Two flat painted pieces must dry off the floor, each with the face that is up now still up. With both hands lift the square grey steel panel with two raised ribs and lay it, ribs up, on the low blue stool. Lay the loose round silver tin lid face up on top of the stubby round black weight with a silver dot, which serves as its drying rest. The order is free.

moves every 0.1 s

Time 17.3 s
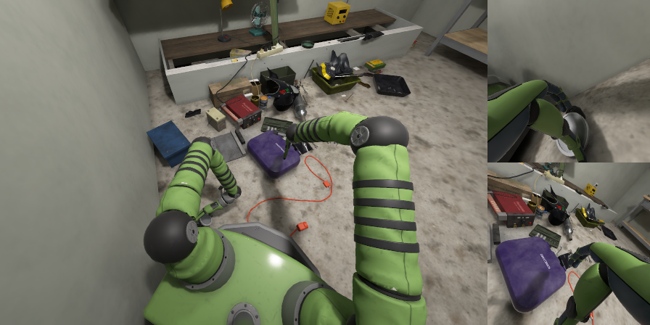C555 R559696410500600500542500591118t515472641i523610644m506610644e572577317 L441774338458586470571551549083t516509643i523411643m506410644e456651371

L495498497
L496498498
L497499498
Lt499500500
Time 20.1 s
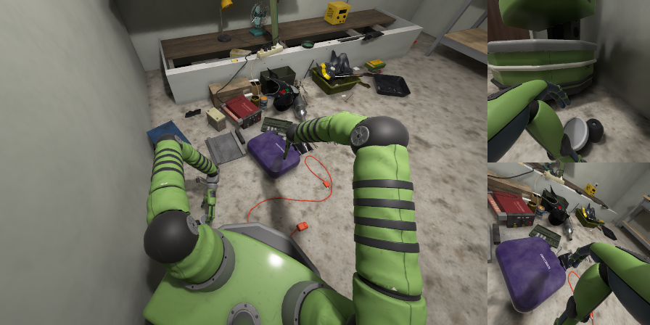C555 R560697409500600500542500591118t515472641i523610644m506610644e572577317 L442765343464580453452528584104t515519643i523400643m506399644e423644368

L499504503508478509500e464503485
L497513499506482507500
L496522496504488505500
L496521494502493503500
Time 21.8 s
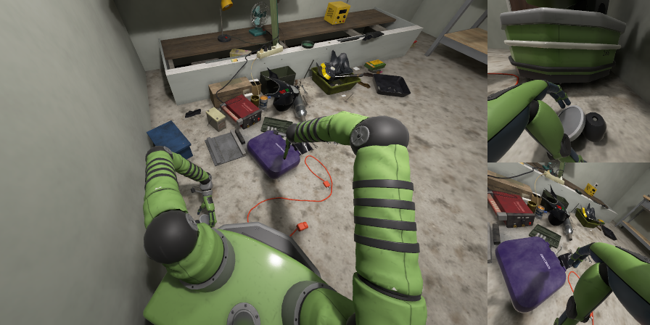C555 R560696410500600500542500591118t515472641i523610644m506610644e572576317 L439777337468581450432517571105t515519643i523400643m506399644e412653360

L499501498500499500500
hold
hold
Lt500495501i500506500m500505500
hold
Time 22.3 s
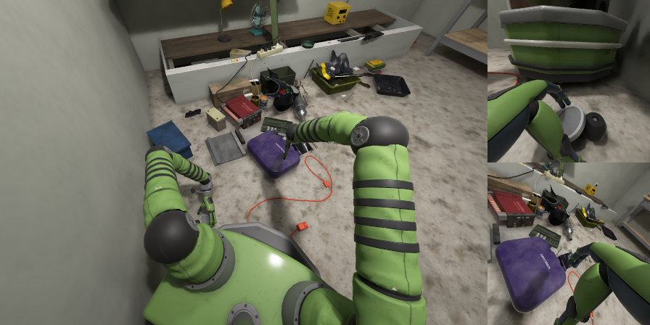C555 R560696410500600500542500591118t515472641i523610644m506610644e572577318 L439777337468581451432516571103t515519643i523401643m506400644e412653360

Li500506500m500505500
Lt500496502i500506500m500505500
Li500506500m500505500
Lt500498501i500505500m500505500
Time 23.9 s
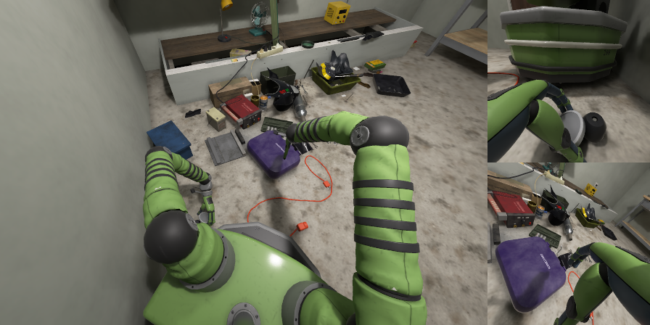C555 R560696410500600500542500591118t515472641i523610644m506610644e572576317 L439777337469581450432517571080t515518644i523425644m506422644e412653360

Lt500484502i500506499m500503499
Lt500488501i499508499m500506499
hold
Lm500508498
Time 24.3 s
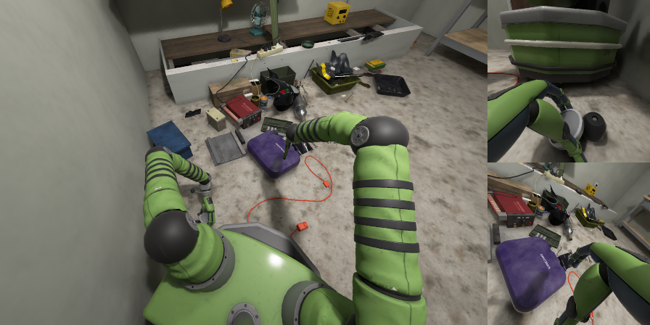C555 R560696410500600500542500591118t515472641i523610644m506610644e572577317 L439778337469581450432517571080t515516642i523422644m506419644e412653360

L500499500i499509498
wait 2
L500491500
L499482500
L498474499501503498500
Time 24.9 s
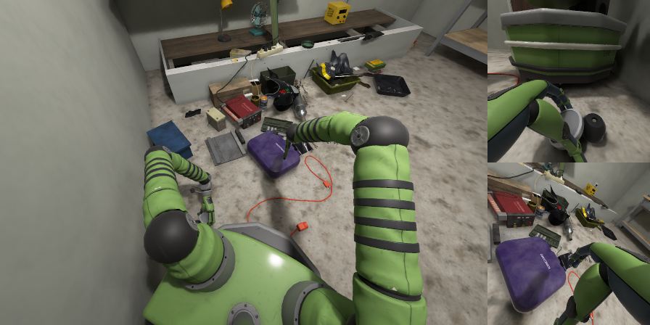C555 R560696409500600500542500591118t515472641i523610644m506610644e572576317 L439776337469581450432517571081t515516642i523422644m506418644e411651360

L496473498502506495500
L494478496503510491500t500486504i499510498
L492486494504513488500
L490492493504515486500
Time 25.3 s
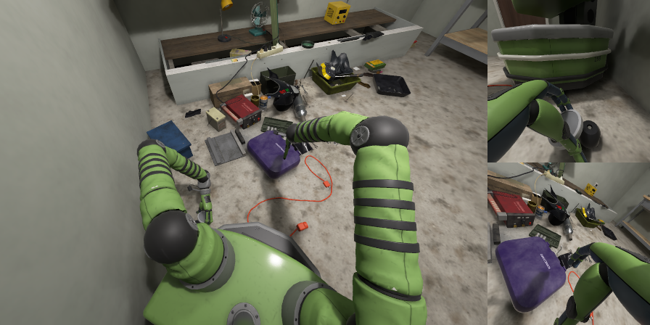C555 R560696410500600500542500591118t515472641i523610644m506610644e572576317 L437769336471585455440520577079t515515642i523423644m506418644e408643361

L489495493504516485500
L489496493504516485500
L489496494505516485500
L489496494505516485500
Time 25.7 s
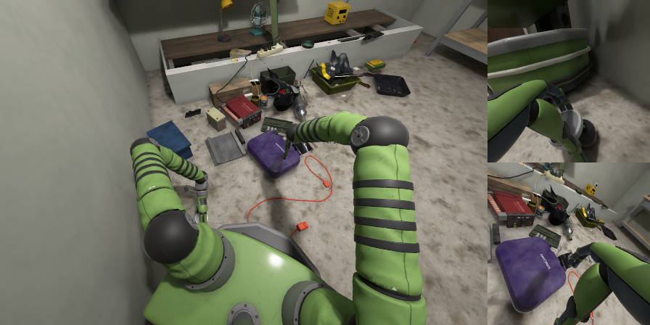C555 R560696410500600500542500591118t515472641i523610644m506610644e572577317 L434768334479591464459525588079t515515642i523423644m506418644e403640360

L489496494505516485500
L489496494505516485500
L490496493505516485500
L489496493505516486500t501486504
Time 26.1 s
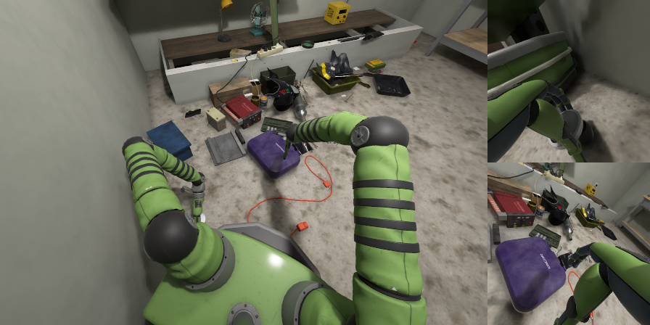C555 R560696410500600500542500591118t515472641i523610644m506610644e572577317 L431767333489596473480525595079t515515642i523423644m506418644e399636357

L490497494505515487500
L492502495504512489500
L494507497503509492500
L496508498502505495500
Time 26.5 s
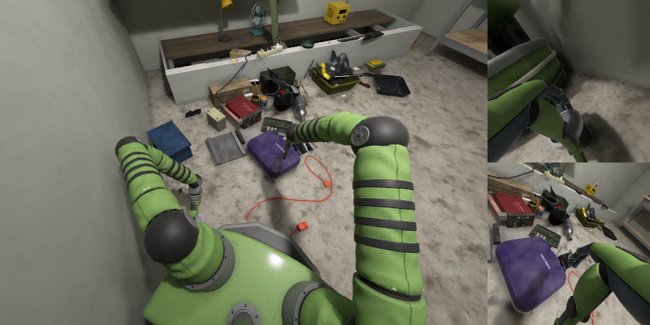C555 R560696410500600500542500591118t515472641i523610644m506610644e572577317 L429768331499598478497522598079t516514642i523423644m506418644e395634355

hold
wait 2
L500499500
hold
L499501499500500502500
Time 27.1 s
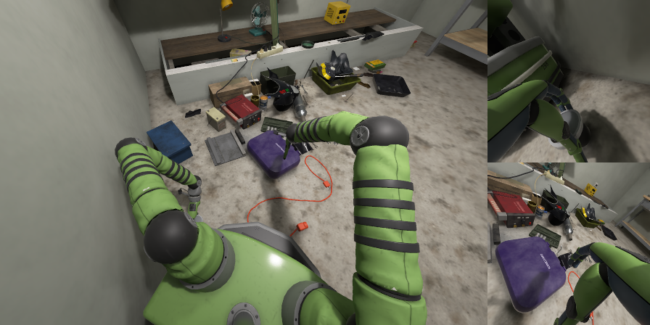C555 R560696410500600500542500591118t515472641i523610644m506610644e572577317 L429769331500598479499521598079t516514642i523423644m506418644e395635355

L497504498500500504500
L496507496500500506500
L496508496500500506500
L497508496500500505500
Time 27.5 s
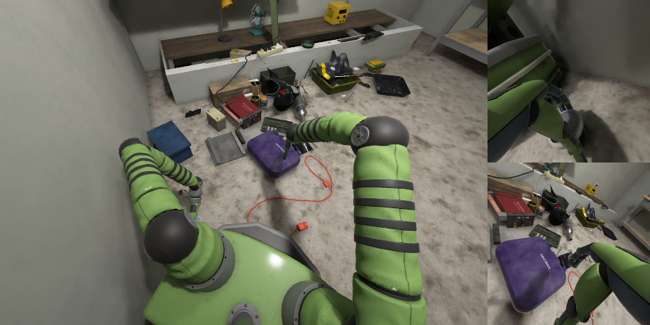C555 R560696410500600500542500591118t515472641i523610644m506610644e572577317 L427772330495598479498521598079t516514642i523423644m506418644e397637356

L498507498
L499505499
hold
hold
Lt500490503i499507498m501507498
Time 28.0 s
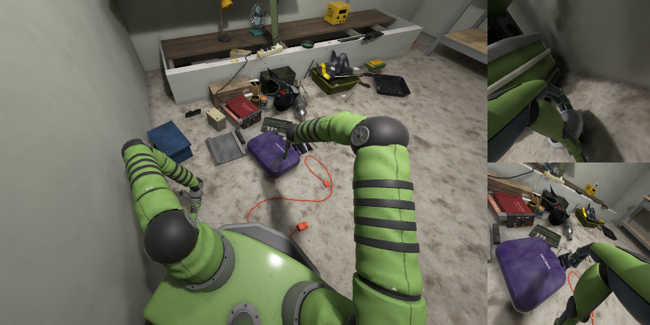C555 R560696410500600500542500591118t515472641i523610644m506610644e572577318 L427773330493597479498521598079t516514642i523422644m506418644e398638357

L500500500t500497501i500503499m500502499
Lt500501502i500499500m500499500
Lt500502501
Lt501498501i500498500m500498500
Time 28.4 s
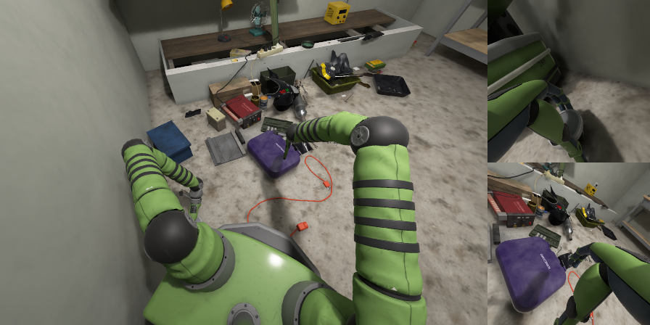C555 R560696410500600500542500591118t515472641i523610644m506610644e572577318 L427773330493597479498521598082t516515644i524421644m506417644e398638357

Lt500502499i500497500m500498500
Lt500503500i500493500m500493500
Lt499511498i500483500m500485500
Lt499508499i500483500
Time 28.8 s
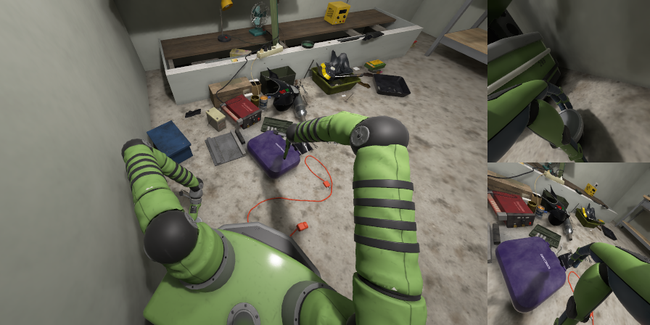C555 R560696410500600500542500591118t515472641i523610644m506610644e572577317 L427773330493597479498521598094t516519643i524412644m506408644e398638356

Lt500504499
Lt500499501
Lt500496501
Lt500495501
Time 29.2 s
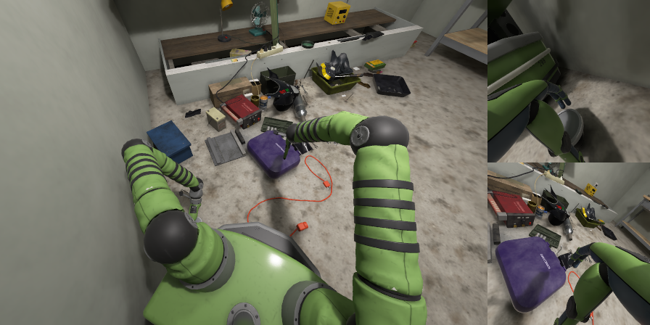C555 R560696410500600500542500591118t515472641i523610644m506610644e572577317 L427773330493597479498521598106t515521643i524401644m506400644e398638356

L500495500t500498500
L500482500t500498500
L501468503500501500500
L503456512501504501500
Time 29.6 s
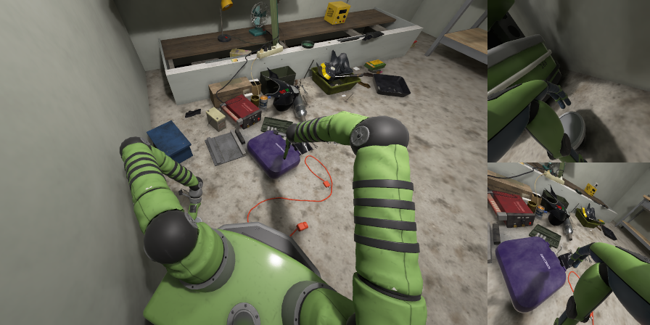C555 R560696410500600500542500591118t515472641i523610644m506610644e572576317 L427769330493597479498521598102t515518643i524401644m506400644e398634357

L507456524503508501500
L511467540505514501500t500500499
L514482551507518502500t500498499i500504500m500504500
L516492559507521502500t499496502i500509500m500509500
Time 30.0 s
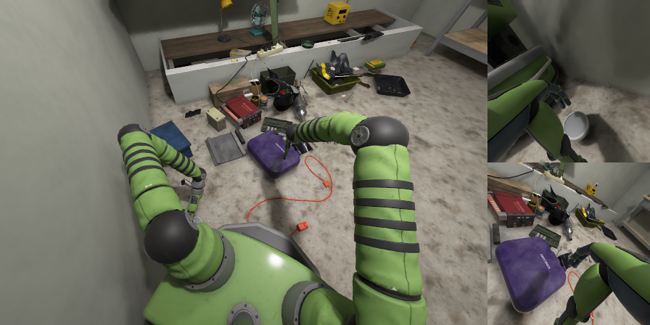C555 R560696410500600500542500591118t515472641i523610644m506610644e572577318 L429758341489598485510517598100t516517643i524402644m506401644e403623362

L516496562508521503500t500488501i500512500m500512500e539497521
L516497563508521503500t500487501i500512500m500512500e537499518
L516497563508521503500i500512500m500512500
L517497563509522502500i500512500m500512500
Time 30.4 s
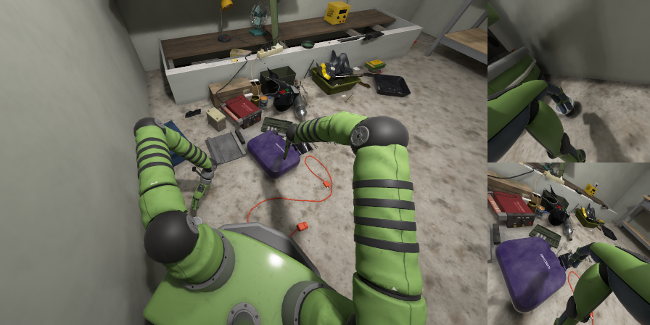C555 R560696410500600500542500591118t515472641i523610644m506610644e572577318 L434757362484599496533509594074t515506647i524417644m506416644e415622368

L516498563509522502500i500505500m500506500
L516497563509522502500t500495499i500505500m500506500
L516497563509522503500t500494501
L516497563509522503500t500489502
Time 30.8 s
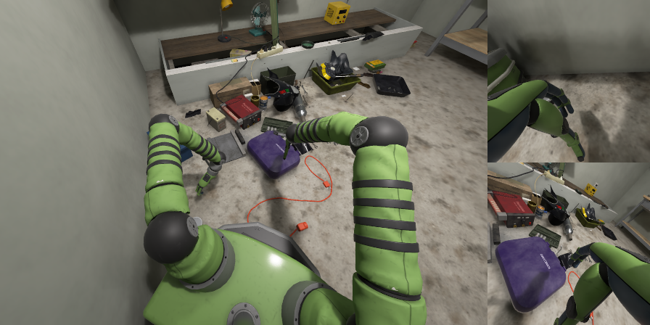C555 R560697409500600500542500591118t515472641i523610644m506610644e572577318 L439757383483598509555502584061t515501645i524425644m506426644e427622372

L515497563508522503500t500495501i499504499m500502499
L515497563508522503500t500501500i500501500m500500499
L515497563509521502500t500499500
L515498562509521502500t500497500
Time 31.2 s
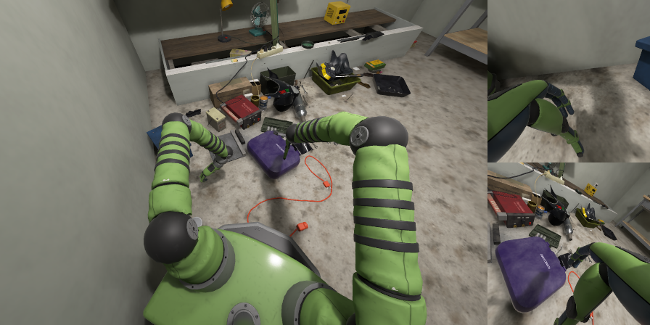C555 R560697409500600500542500591118t515472641i523610644m506610644e572577318 L444757404484596522574497567055t515497646i523427644m506427643e437623375

L514498563509521502500t500497500
L514498563509522502500t499500500
L514502563508521502500t500489501i499508498m500504499
L514513561507516502500t500498500i499500500m500500501
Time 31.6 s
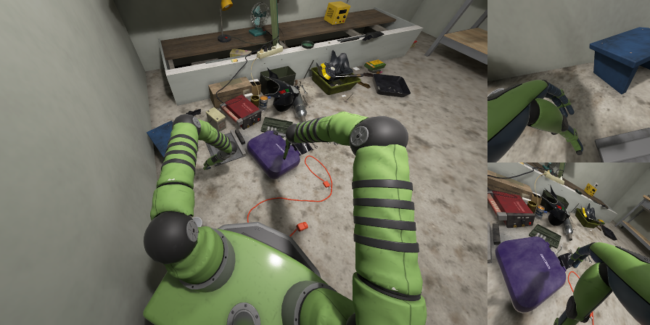C555 R560697409500600500542500591118t515472641i523610644m506610644e572577317 L448756426489593534588493548049t515492646i523429643m506427643e445626376

L512526557505510502500
L510533549503505501500i500495501
L507532538
L504521522
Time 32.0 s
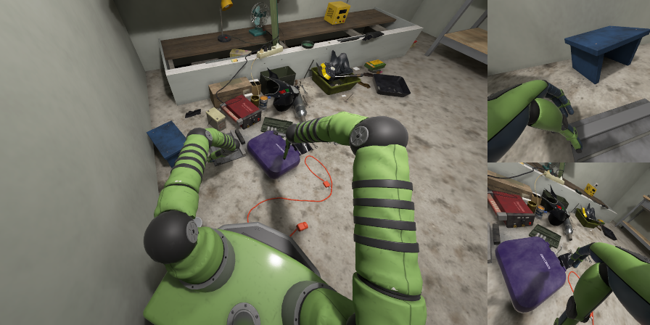C555 R559697409500600500542500591118t515472641i523610644m506610644e572577317 L452765443490592538592494539050t515492646i523427644m506427644e454644373

hold
L500502503
hold
hold
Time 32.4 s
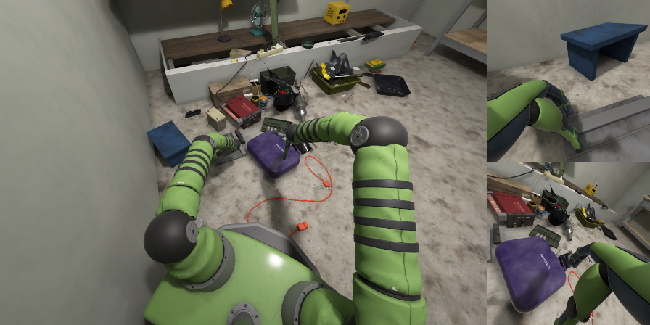C555 R559697409500600500542500591118t515472641i523610644m506610644e572577317 L452768446491592538592493539050t515492646i523427644m506427644e457649372

L498508499t500499500i500501500m500502500
L496517499500499500500t500498500m500501499
L496522499t500490502i500506499m500504499
L498519500t500498501i500501500m500501500
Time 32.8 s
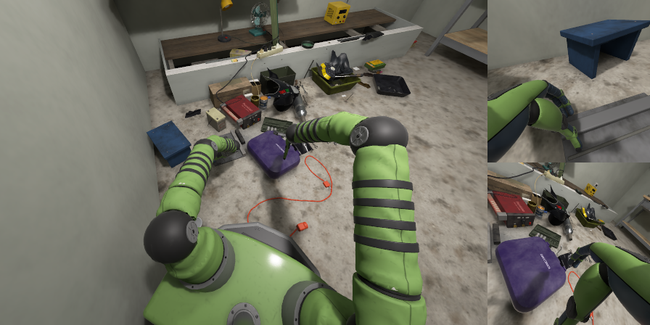C555 R559697409500600500542500591118t515472641i523610644m506610644e572577317 L451773446490592538592493540045t515489647i523429644m506428643e458655370

L500511500t500491501i500506499m500504500
Lt500503499i500499501m500500501
hold
Lm500499500
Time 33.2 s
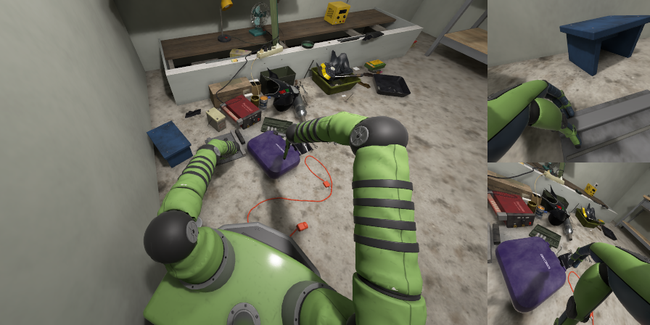C555 R559697409500600500542500591118t515472641i523610644m506610644e572577317 L451776446490592538591493540041t515487647i523430644m506431644e460659368

Lm500499500
hold
Lt500496500i500506500m500505500
hold
Lt500495500i500506499m500505500
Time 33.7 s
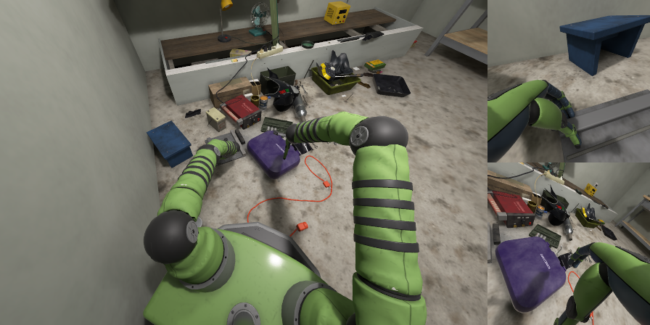C555 R559697409500600500542500591118t515472641i523610644m506610644e572577317 L451776446490592538591493540035t515485647i523435644m506434644e460659368

Lt500495500i500506499m500501500
Lt500495500i500501500
Lt500499500i500501500m500501500
Lt500486501i499510497m500506498
Lt501470499i498519493m500511496
Lt502458496i497525489m500514494
hold
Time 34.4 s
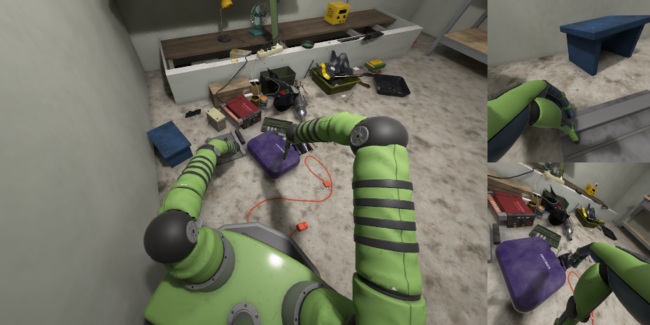C555 R559697409500600500542500591118t515472641i523610644m506610644e572577318 L451776446490592538591493540028t515479647i523437644m506436644e460659368

Lt503459495i497526489m500515494
hold
Li496526489
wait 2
L500499493500502500500
L501499484500504500500
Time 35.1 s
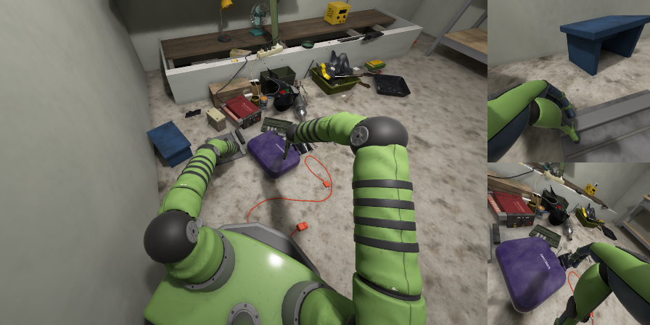C555 R559697409500600500542500591118t515472641i523610644m506610644e572577317 L451776446491592538592493539027t516479647i523437644m507436644e460659368

L501499473500507500500
L502499463499509500500
L502499457498510500500
L502499454497511499500
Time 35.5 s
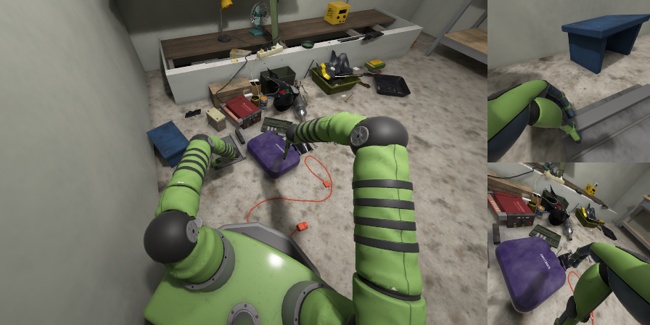C555 R559697409500600500542500591118t515472641i523610644m506610644e572577317 L453776435494592539595493531027t518479647i523437644m506438643e454648372

L502499452497511500500
L502499453496511500500t498458495m499512495
L503499453495511500500e493481505
L503500454495512500500e494484504
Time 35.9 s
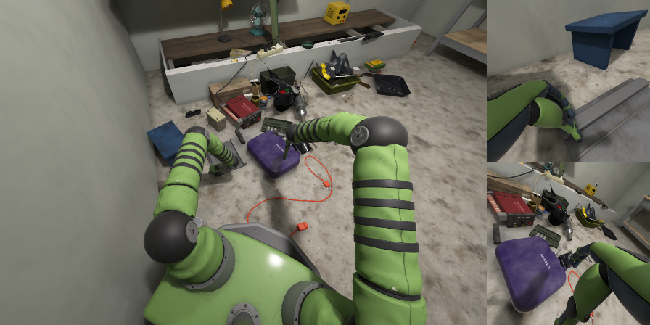C555 R559697409500600500542500591118t515472641i523610644m506610644e572577317 L454776421499593536598494520026t520478648i522437644m506438643e451639374

L503500453494512500500t495459494e494486503
L502500453494513500500
L502501454493514501500
L501501455493515501500t492459494m500510496
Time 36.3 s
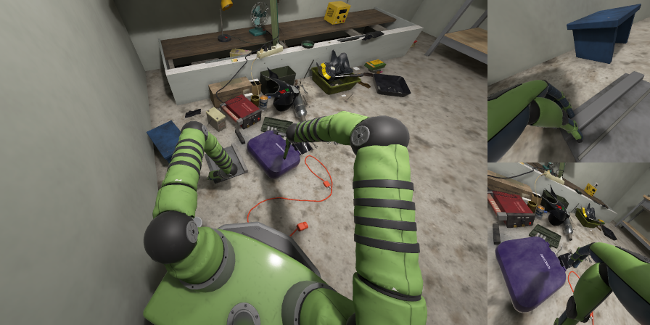C555 R560696409500600500542500591118t515472641i523610644m506610644e572576317 L454775407502595530600495508026t521479647i522436644m505439643e450634375

L500502456493515501500
L500502457493515501500
L499502461494514501500t490459495
L500503465494512501500
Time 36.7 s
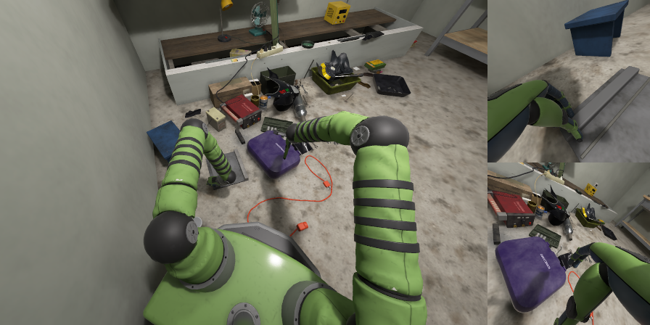C555 R560696410500600500542500591118t515472641i523610644m506610644e572576317 L454775395505597524600496495026t521478647i522435644m505439643e450631376

L500503475496509501500t488460495
L500503484497506500500
hold
Lt486460494
